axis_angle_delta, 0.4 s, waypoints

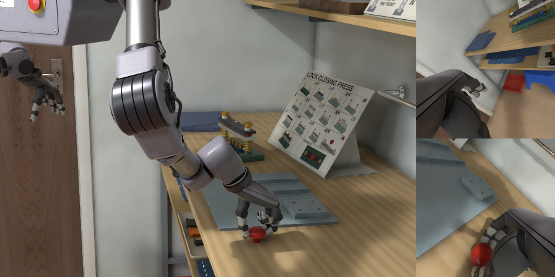R 173 -432 26, -1 -1 -100, 80 -60 0, 36, tips 15 20 124, 23 71 125, 5 71 125, -11 40 66, -27 38 59. L 320 340 175, 0 0 -100, -100 0 0, 96, tips 15 12 123, 26 -105 124, 5 -106 125, -16 -106 122, -40 -102 103. Base. Camera -963 -922 589, 85 46 -27, 48 -88 1

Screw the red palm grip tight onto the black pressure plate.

right position: 0.0 0.0 1.4; gripper: 2.0; thumb: 0.1 1.4 -0.3; index: 0.0 -0.4 -0.1; middle: 0.0 -0.7 -0.2; ring: 0.0 0.0 -0.4; little: 0.0 0.0 -0.4
left thumb: 0.0 0.0 0.0
base: 0.0 0.0 0.0
